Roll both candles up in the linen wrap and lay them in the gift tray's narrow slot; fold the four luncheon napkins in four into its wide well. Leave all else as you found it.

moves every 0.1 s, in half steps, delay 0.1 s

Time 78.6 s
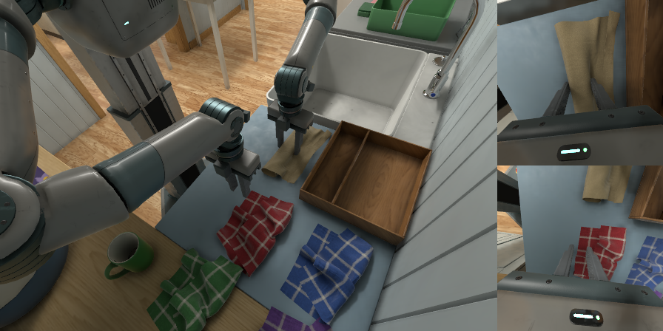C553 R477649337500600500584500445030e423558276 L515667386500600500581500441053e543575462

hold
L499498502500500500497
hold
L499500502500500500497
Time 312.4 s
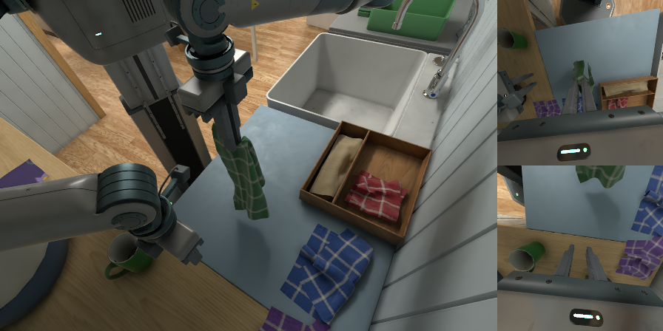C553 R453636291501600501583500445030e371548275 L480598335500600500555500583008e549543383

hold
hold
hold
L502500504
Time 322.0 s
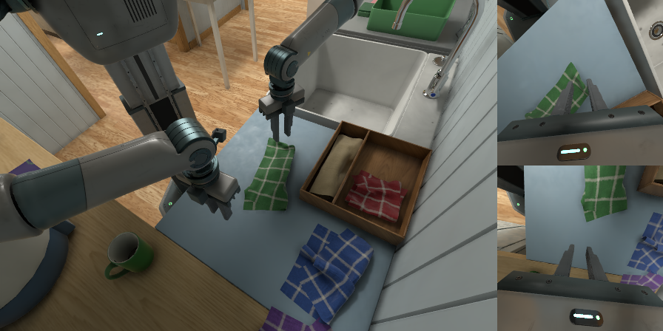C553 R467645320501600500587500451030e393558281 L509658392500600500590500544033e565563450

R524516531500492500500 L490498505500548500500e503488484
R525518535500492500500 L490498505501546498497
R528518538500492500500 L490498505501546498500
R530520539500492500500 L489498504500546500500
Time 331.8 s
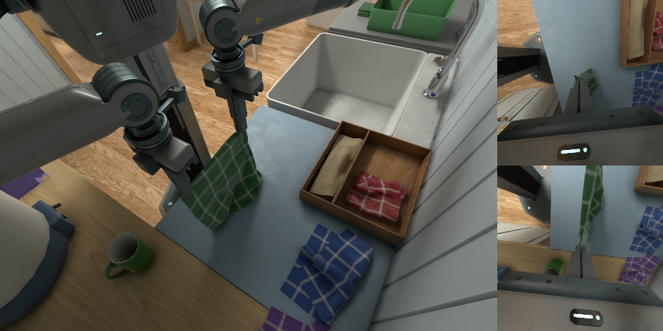C553 R449617321501600500583499445002e377540274 L479616366500600499583500445002e557539395

R450448509 L452442509
R464464508 L465460510
R482480506
hold
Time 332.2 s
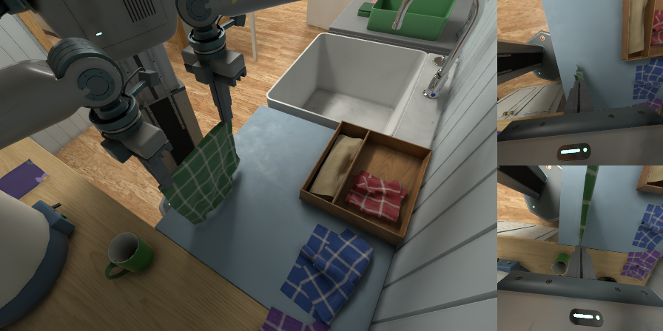C553 R441609322501600500583499445002e372536273 L472607367500600500583500445002e553535388

L500498503
hold
hold
hold
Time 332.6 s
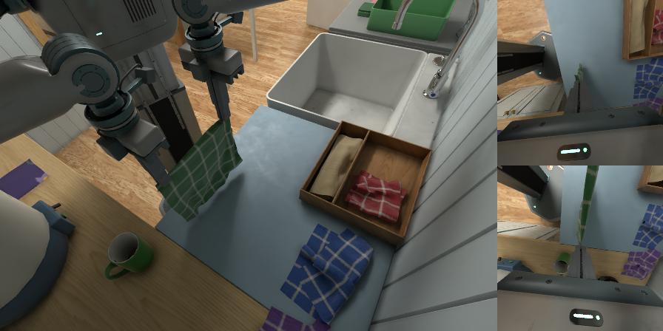C553 R442609322501600501583500445002e372536273 L472607367500600500583500445002e553534388

hold
L499498504
R500498503
hold
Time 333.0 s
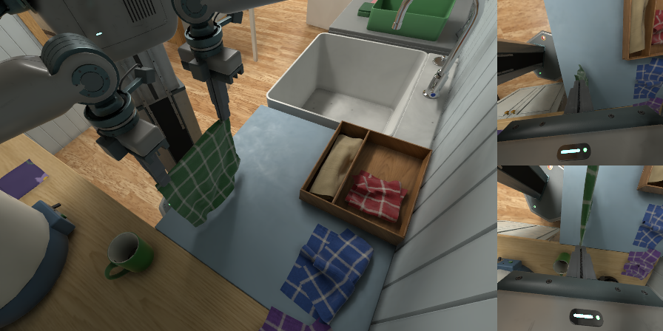C553 R441609322501600500583500445002e372536273 L472607367500600500583500445002e553534388

hold
hold
hold
hold
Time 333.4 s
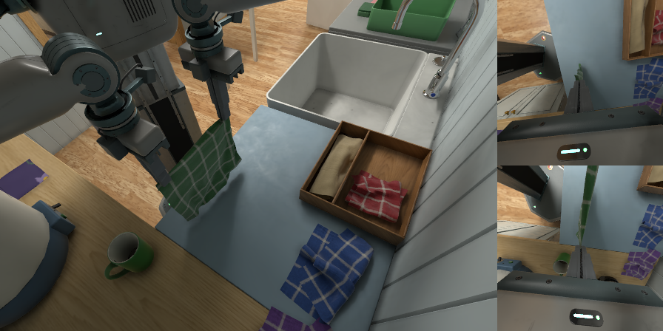C553 R442608322501600500583500445002e372536273 L472607367500600500583500445002e553534388

hold
hold
hold
R503516500 L503514500
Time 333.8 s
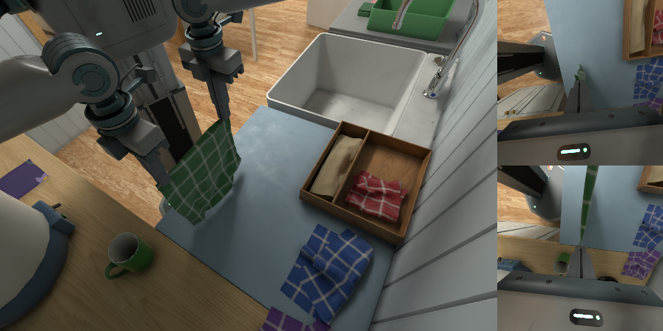C553 R442608322501600500583500445002e372536273 L472607367500600500583500445002e553534388

R508530497 L508528497
R518536489e513516503 L519534490
R527528484e516514503 L529528485
R539520476e523510504 L539520476
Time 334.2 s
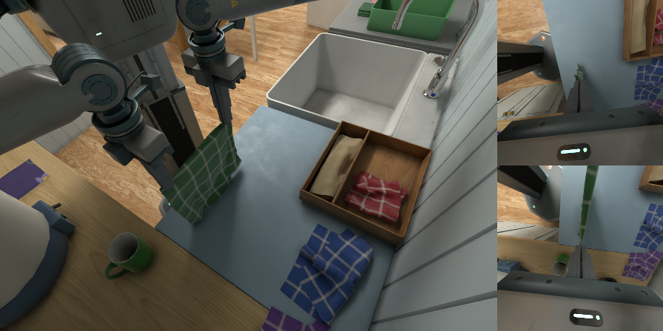C553 R443613321500600501583500445002e373539274 L474611366500600500583500445002e555538391

R546516471e526508504 L548516472
R553514466 L553516466
R554514465 L556516466
R554518465 L556520466
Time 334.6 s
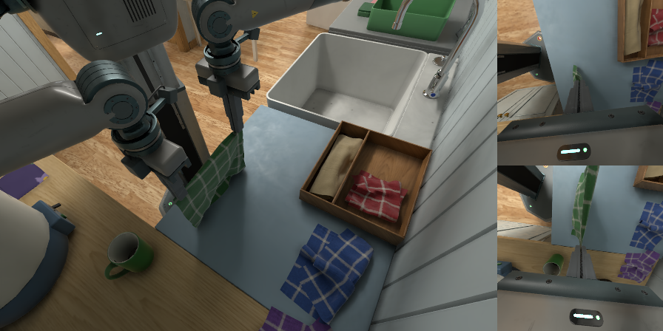C553 R452616315500600501583500445002e378540274 L482615361500600500583500445002e558538398

R554524465 L554524465
R553530466 L553530466
R550534467 L550532467
R547536470 L547536470
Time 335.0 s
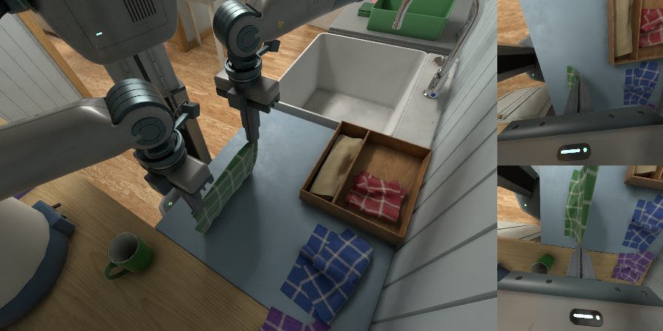C553 R461621309500600501583500445002e384543276 L491619354500600500583500445002e561540403

R543538471 L543538471
R539542473 L541542474
R535542478 L535542478
R523530486 L523530486
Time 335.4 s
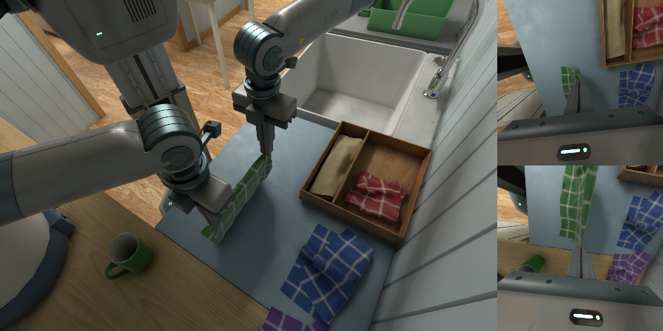C553 R469628304500600501583500445002e389547277 L499626349500600500583500445002e561544405

hold
R501502498
L499498502
hold
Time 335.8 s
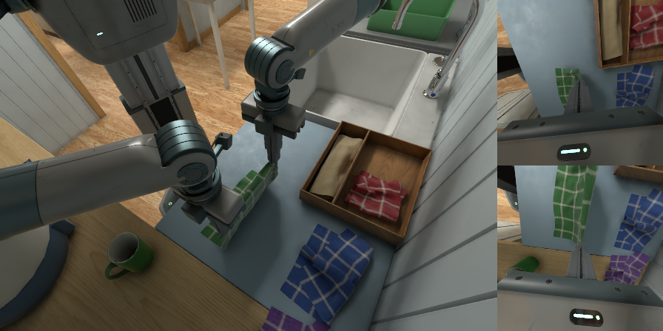C553 R471631303501600500583500445002e390548278 L501629348500600500583500445002e561545406

hold
hold
hold
L500498500
hold
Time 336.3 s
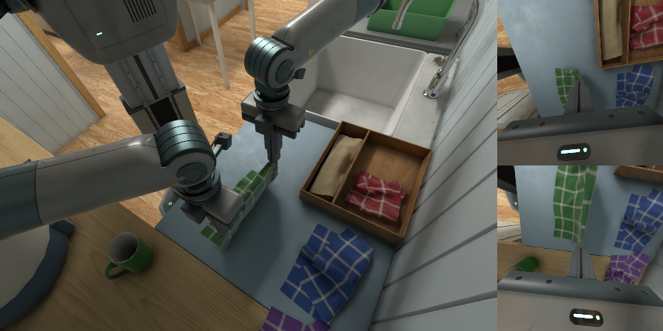C553 R471631303501600500583500445002e390548278 L502629348500600500583500445002e561545406

hold
L497498500
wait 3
R512524492 L515524492
R526548485 L530550484e497516500
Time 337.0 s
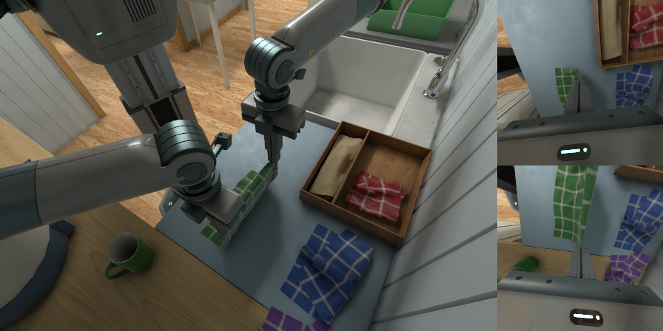C553 R471631303501600500583500445002e391548278 L501629347500600500583500445002e561545406

R529564485 L535566480e494530500
R525562487 L530564484e493526496
R512552492 L516554490e494530500
R501542498 L505544497
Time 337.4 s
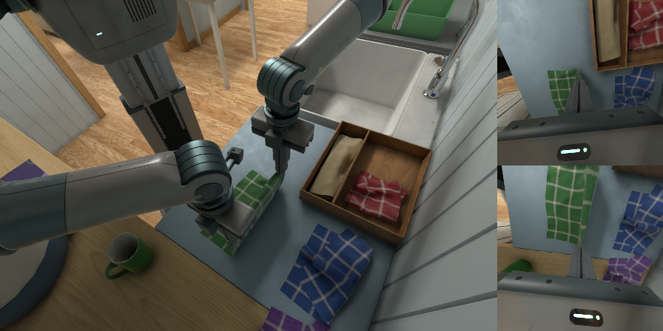C553 R476641300500600501583500445002e395554281 L507640344500600500583501445002e560549406

R487530510 L488530508
R470522519 L472522518
R457518529 L457516529
R447516534 L446516535
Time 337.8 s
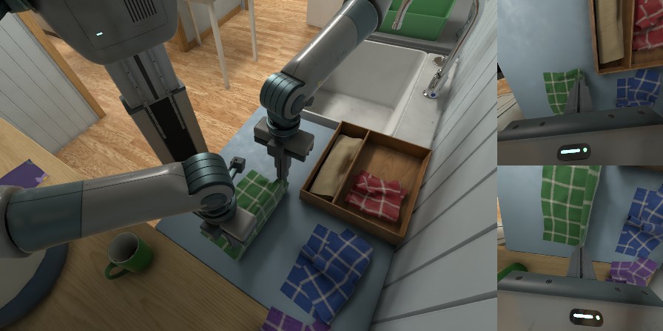C553 R474646302501600500583500445002e392557281 L505645345500600500583500445002e560553406

R448518532 L446518535
R455520530 L453520530
R462522525 L459524526
R465526525 L462528525
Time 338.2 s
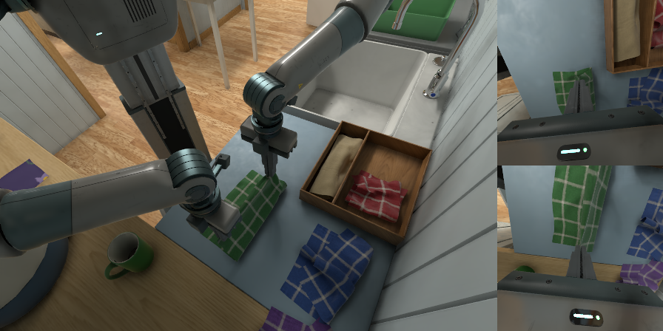C553 R466650307501600500583499445002e387560280 L497649351500600500583500445002e558558405

R461530527 L459532526
R455532530 L455536530
R454536529e477520502 L453538530e481534486
R458536527 L455538530
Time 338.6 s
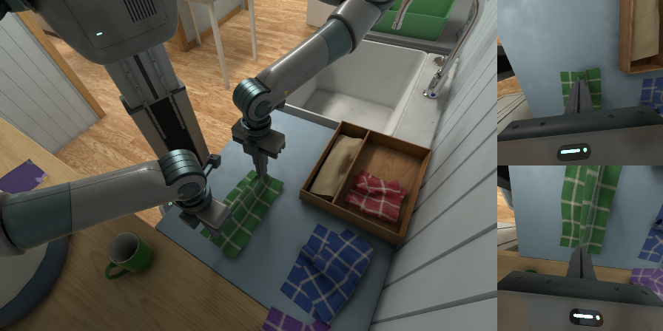C553 R459655311501600500583500445002e383564280 L490655355500600500583500445002e555564403

R466536521 L465538522
R476534516 L477536514
R489528509 L488530508
R497522503 L499522502
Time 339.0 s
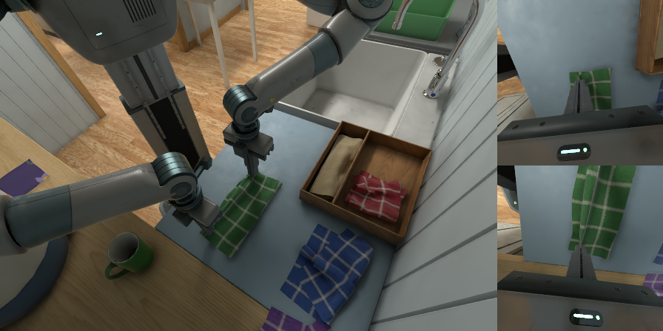C553 R454661314501600500583500445002e380567281 L485661359500600500583500445002e553569402

R504518498 L504518498
R508516497 L508516497
R511516494 L512516495
R512516492 L514516493
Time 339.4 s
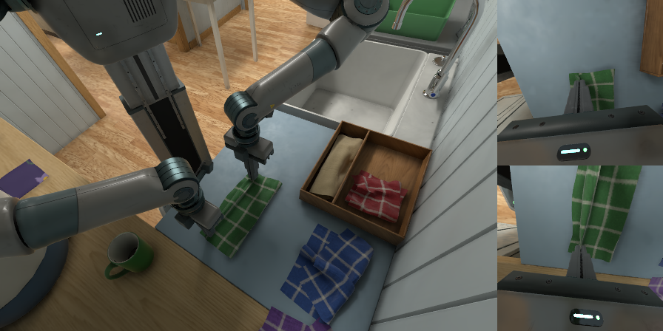C553 R455665314501600500583500445002e381569282 L485665358500600500583500445002e552570403

R510512495 L511512494
R505506497
hold
hold
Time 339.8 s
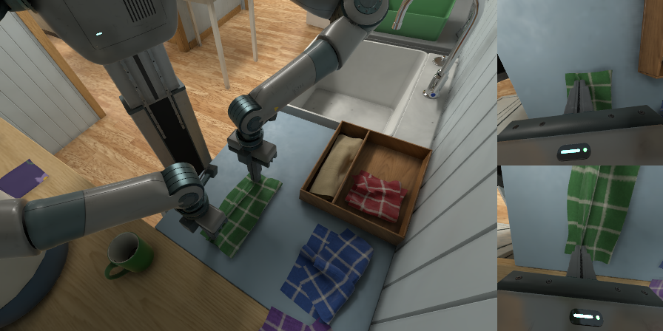C553 R456667313501600501583500445002e382570282 L487666357500600499583500445002e553570403

hold
hold
hold
L497502503
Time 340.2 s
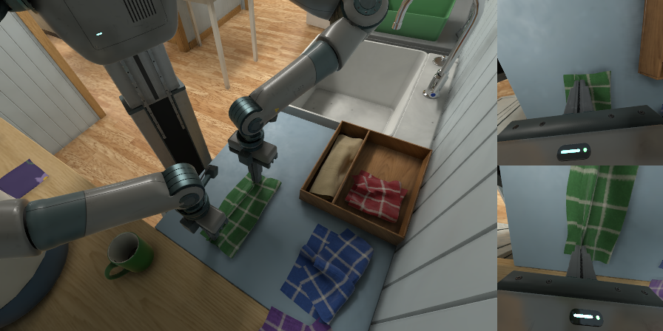C553 R457667313501600500583500445002e382570282 L487667357500600500583500445002e552570403

R499498502
hold
hold
L499500502
hold
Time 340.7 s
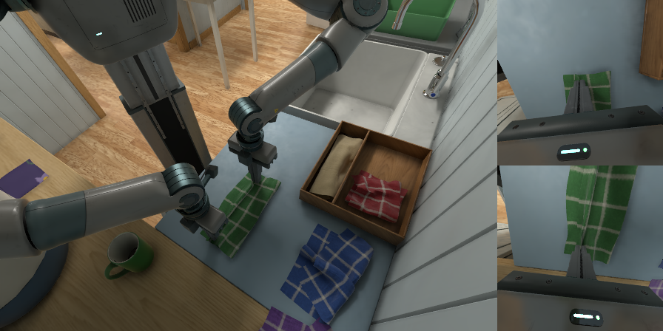C553 R457667313501600500583500445002e382570282 L487667357500600500583500445002e552571403

R499502502 L499504502
R497504500500500500510 L499506502500500500510
R497504500500500500505 L499506502500500500506
L497504503500500500505
R496500502500500500505 L497504503
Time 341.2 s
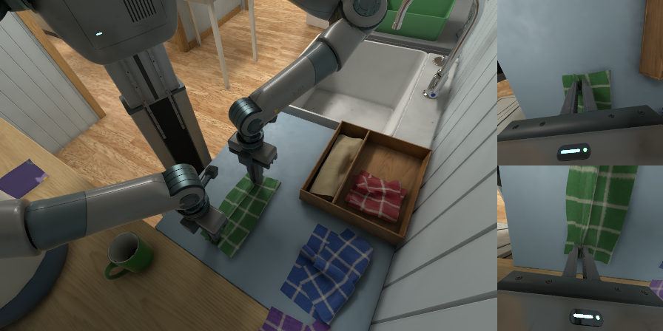C553 R456667313501600500583500445004e382570283 L487667357500600500583500445006e552571403

R495500503500500500509 L497504503500500500509
R493500505 L495504506
R492500506500500500505 L493504505500500500507
R491500508 L492504506
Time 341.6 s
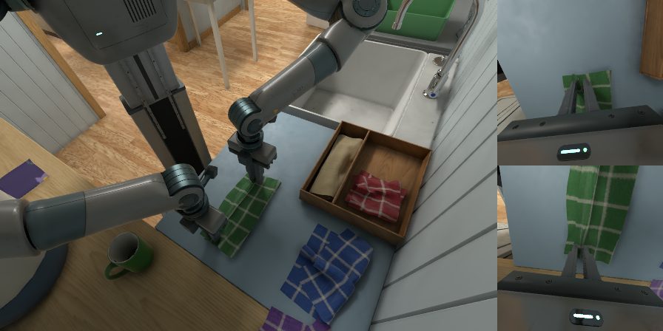C553 R456667313501600500583500445018e382570282 L487668357500600500583500445023e552571403

R491500508500500500505 L492504506500500500505
R492500506 L492504506
R493500505500500500504 L492504506500500500507
R493500505
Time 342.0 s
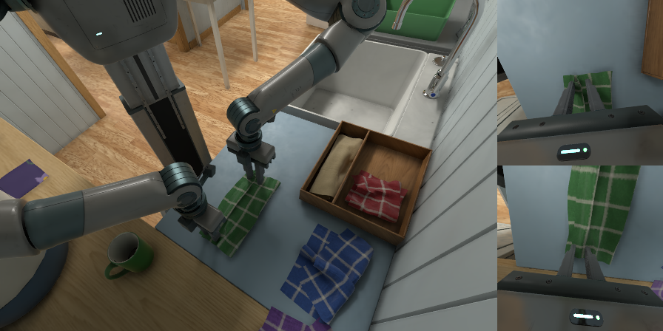C553 R455667314501600500583500445027e381570282 L486668358500600500583500445034e552572403

R493500505500500500505 L493504505500500500506
L495504506
R495500503
L496504505
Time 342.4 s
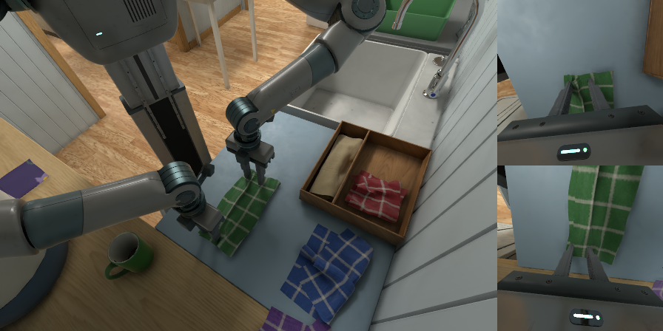C553 R454667314501600500583500445031e381570282 L486668358500600500583500445040e552572403

R496498502 L496502505
R499490502 L496494505
R499478502 L497482503
R500458500 L499460502
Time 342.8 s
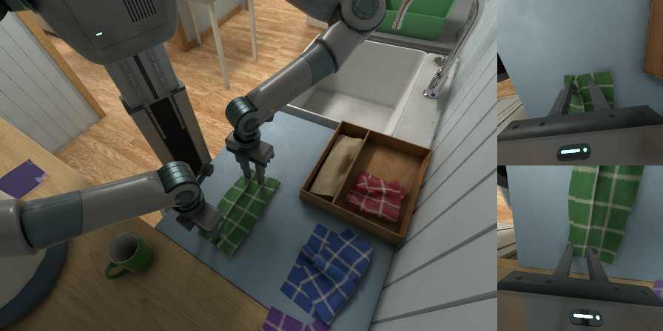C553 R454667314501600501583500445032e380570282 L485667359500600500583500445040e552572403

R499448502 L499448502
R499458502 L499458502
L499476502
R499492502
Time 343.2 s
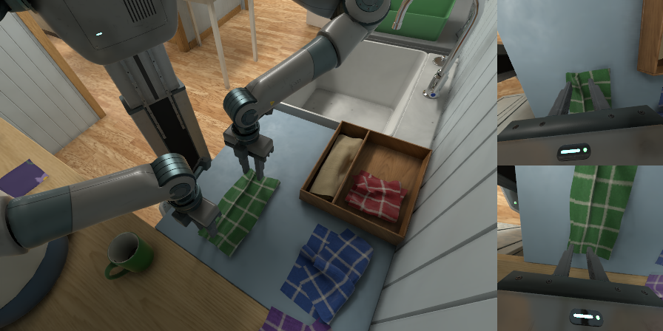C553 R454660314501600500583500445032e380566281 L485660358500600500583500445040e553568403

hold
hold
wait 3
R500498503 L499496502
L499494502
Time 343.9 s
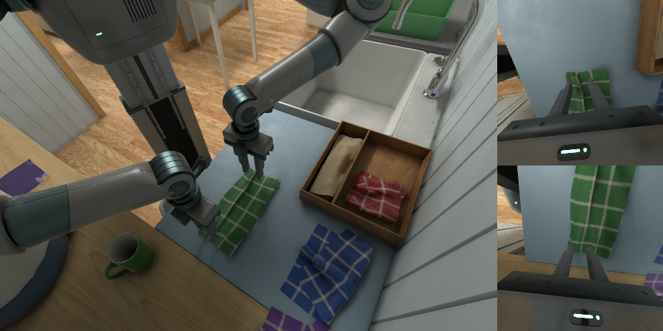C553 R454659314501600501583500445032e380566280 L485660358500600500583500445040e553568403

hold
hold
hold
R501490498 L502494501500484500500e502496501
R505480497 L504488501500468500500
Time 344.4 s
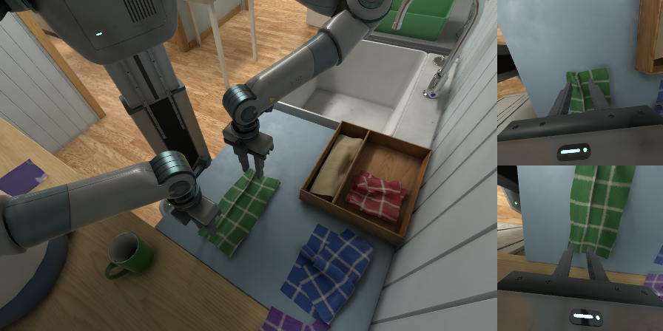C553 R454659315501600501583500445032e380566280 L485659358500600500584500445040e553568403

R508472494 L506484500500456500500
R510470495 L506484500500452500500
R510472495 L507486501500452500500
R510474495 L507488501500452500500
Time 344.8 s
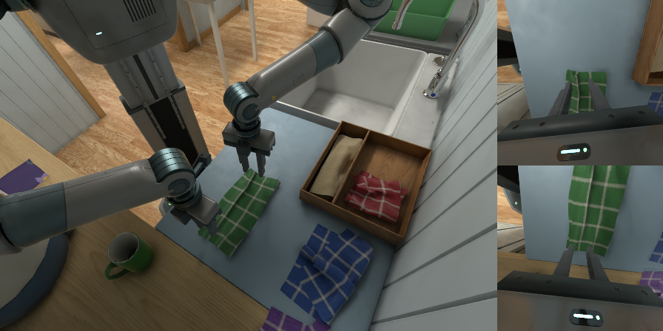C553 R456655313501600501583500445032e381563280 L486657358500600500594500467040e554568405

R509474492 L507490501500452500500
R511474491 L507492498500450500500
R511476491 L507496501500450500500
R512478492 L507498501498452499497e501510511
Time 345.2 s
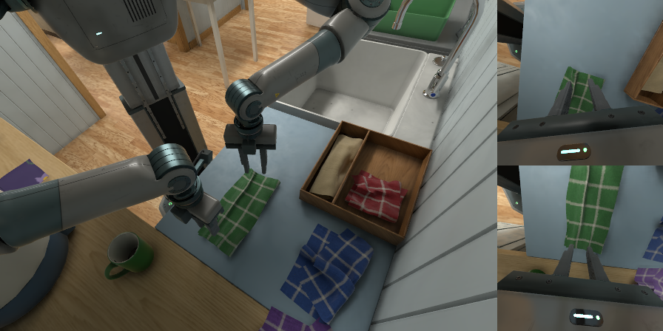C553 R457651312501600500583500445032e382561279 L488655358500600500600500495040e554571408

R511478491 L508500499498452499500
R512478489 L508500499500452500500
R512478486 L508502499500452500500
R513480488 L507502501500452500500
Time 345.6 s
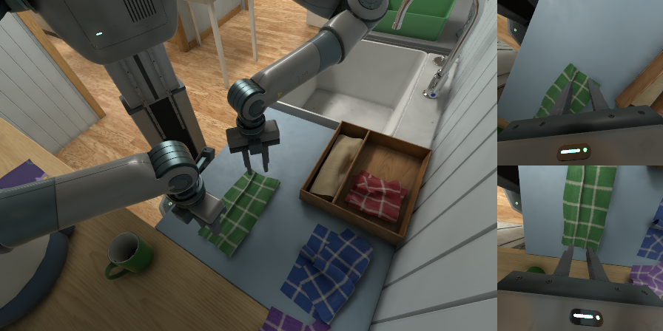C553 R460648310501600501583500445032e383558279 L489656358500600500597500524037e554573410

R513480488 L507502501500452500500
R513482488 L507504501500452500497
R513482485 L508506499500452500500
R513482485 L508506499498452499500e498512511
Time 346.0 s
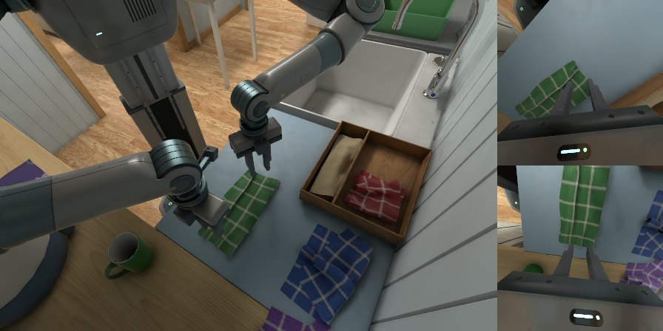C553 R462645308501600501583500445032e384557278 L491656357500600500587500550034e554576413

R514482483 L507508501498452499500
R516482485 L507510501498452499500
R516484485 L507512501500452500500
R516486485 L507512501500456500500
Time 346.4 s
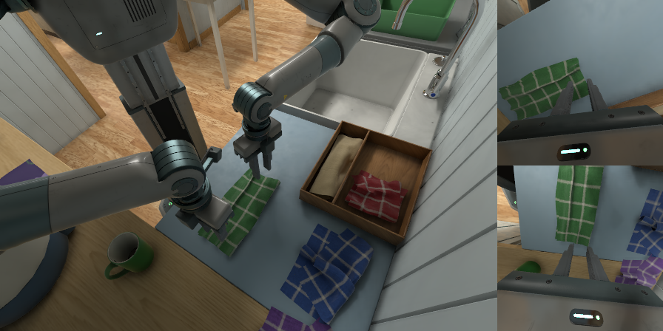C553 R465642305501600501583500445032e386555278 L493658357500600500569500572034e553578415

L506508500500468500500
hold
hold
hold
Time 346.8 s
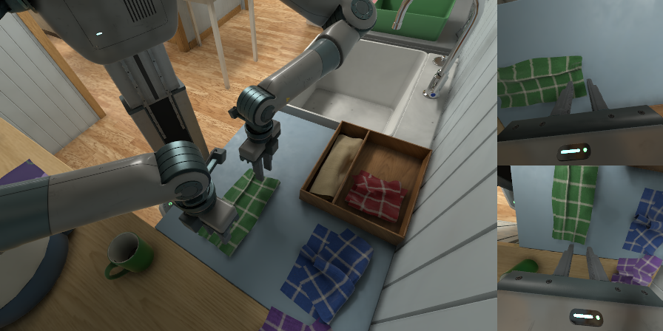C553 R467641303501600501583500445032e387554278 L494660357500600500555500583034e553580416

hold
L496512502499498502500
L493526502496496502500
L493534502496496502500
L493534502496496502500
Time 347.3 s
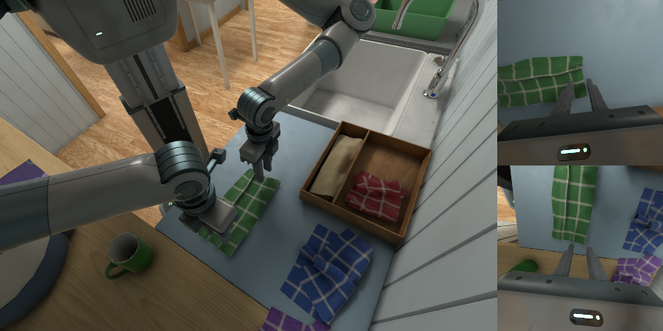C553 R467641303501600501583500445032e387554278 L493662357500600500554501584034e552581417

L496528502
L496522502
L496516502
L497512500
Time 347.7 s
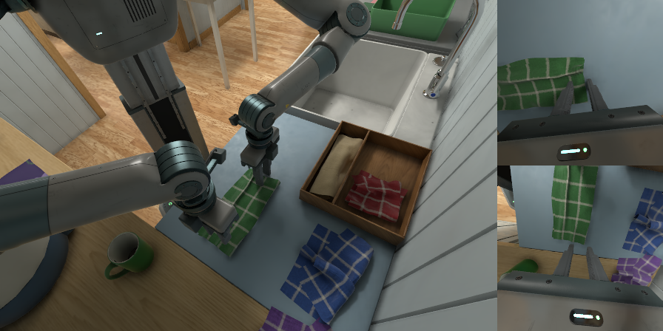C553 R467641303501600501583500445032e387554278 L493667357499600498553502585034e551585419

L499508502
L499506502
hold
hold
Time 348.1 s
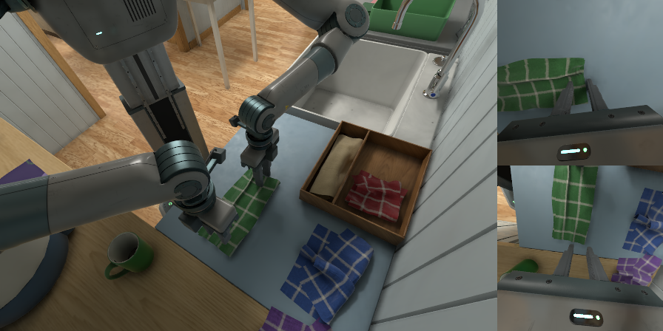C553 R467641303501600500583500445032e387554278 L492668357499600497553503585034e551585419

L498506499500498500495
L495506496500498500491e499498489
L494506495e496500486
L495506496501500498495
L494506495
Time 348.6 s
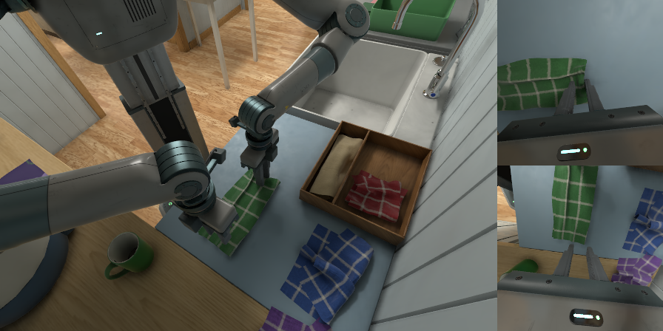C553 R467641303501600501583500445032e387554278 L492668356499600497552503585020e551584418

L495506496501500498496
L494506495
L494508498500500500496
L494508498
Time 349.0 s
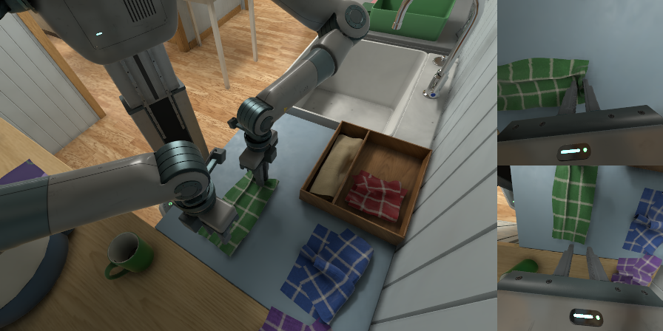C553 R467641303501600501583500445032e387554278 L491668355499600497552503585013e550585417

L496508499502500501496
L496508499
L496508499501500498497
hold
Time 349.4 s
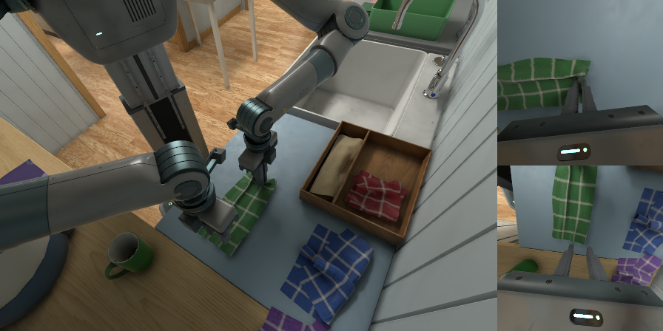C553 R467641303501600501583500445032e387554278 L491668355498600497552503585004e550585416

L496508499500500500500
L497506500
L496504499
hold
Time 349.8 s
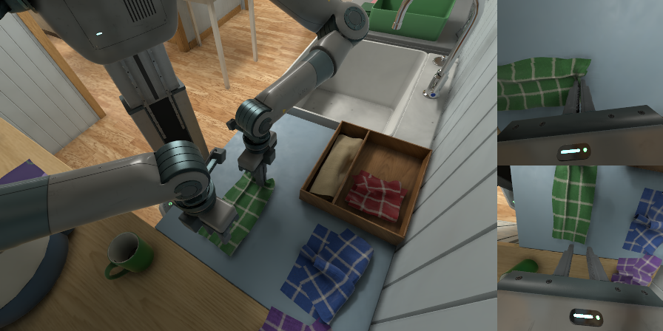C553 R467641303501600500583500445032e387554278 L491668354499600497552503585004e550585416

L497502500
hold
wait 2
L498470499500502500500
L498440496501502498500
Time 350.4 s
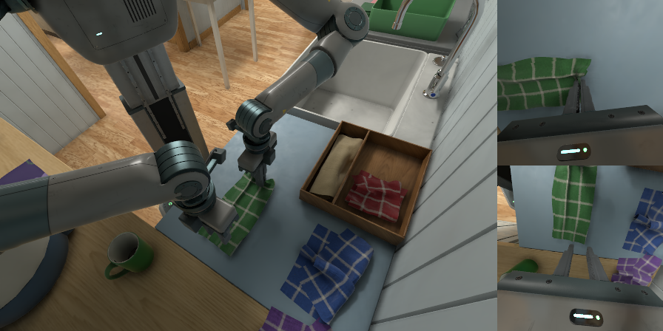C553 R467641303501600501583500445032e387554278 L491668354499600498552503585003e550585416

L499412492501502498500
R497498500 L498404493501502498500e518452473
L500404494
L500404494503502500500
